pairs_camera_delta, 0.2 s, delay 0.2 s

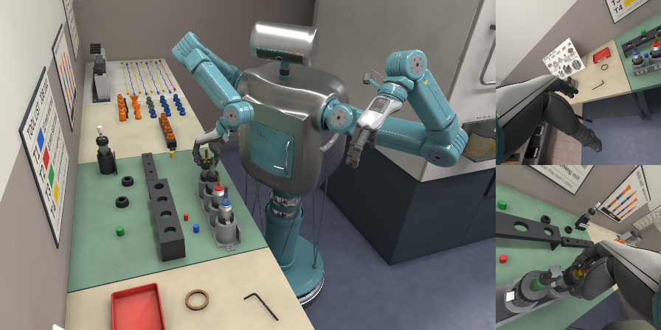R -134 -7 1187, -4 85 53, -88 -28 38, 32, tips 7 24 123, 25 72 125, 6 71 125. L 280 -32 881, -4 85 52, 65 -38 66, 96, tips 15 12 123, 21 -106 124, 4 -106 125. Base. Camera 1604, 4 -85 -52

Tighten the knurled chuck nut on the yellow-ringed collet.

R: position x=+0 y=-1 z=-3 rotation rx=-0.4 ry=+1.0 rz=+0.1 grip=+6 thumb thumb_x=+0 thumb_y=-3 thumb_z=+0 index index_x=+0 index_y=+3 index_z=+0 middle middle_x=+0 middle_y=+3 middle_z=+0 | L: position x=+0 y=+0 z=+0 | base forward=+0 left=+0 turn_left=+0.0
